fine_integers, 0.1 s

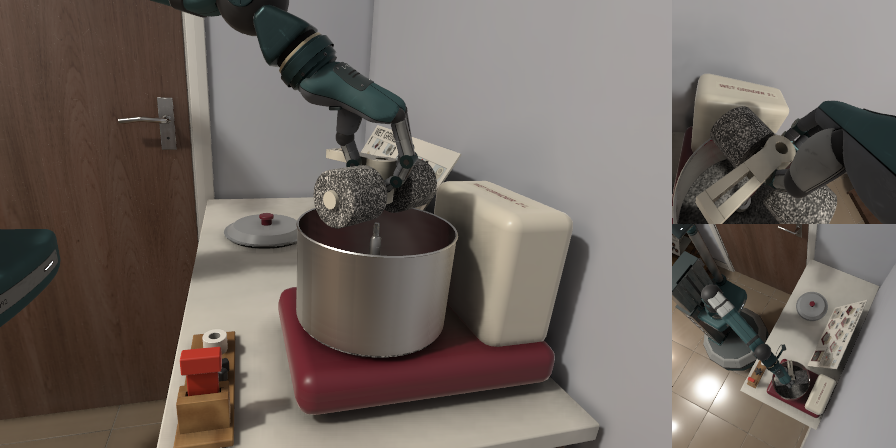R 680 -155 1042, 21 17 -96, 83 -55 8, 24, tips 16 26 124, 21 68 126, 4 62 125. Base. Camera 556 -629 1149, 15 93 -33, 99 -14 4
68000,-15490,104208,-26921,-14584,-4128,2370,1611,2593,12446,2069,6774,12634,374,6151,12477,0,0,0

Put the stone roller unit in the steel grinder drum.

67907,-15432,104465,-26904,-14425,-4223,842,2220,5506,11344,1945,4246,11646,480,5539,12197,8,1,1
